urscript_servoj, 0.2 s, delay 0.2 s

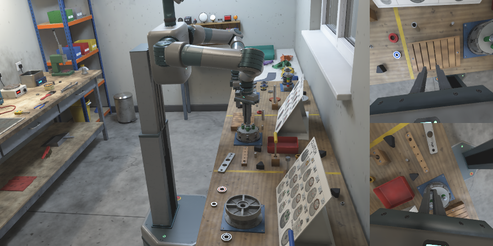R joints 89 20 -121 119 -107 64 -132, 448 -62 143, -1 0 -100, -82 58 0, 9. L joints 73 53 -110 135 58 -75 89, 378 244 129, 0 0 -100, 1 -100 0, 29. Torso joints 919. Base. Camera 544 -1889 953, -22 89 -40, 98 20 -10
servoj([1.5556, 0.3488, -2.1057, 2.0742, -1.8615, 1.1123, -2.3005]) # right
rq_move(237) # right
servoj([1.2783, 0.9228, -1.9160, 2.3638, 1.0146, -1.3139, 1.5559]) # left
rq_move(196) # left
set_torso([0.919])
set_base([0.000, 0.000, 0.0000])

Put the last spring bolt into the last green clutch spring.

servoj([1.5883, 0.2824, -2.1207, 2.0485, -1.8237, 1.0813, -2.6932]) # right
rq_move(255) # right
set_base([0.000, 0.000, -0.0002])
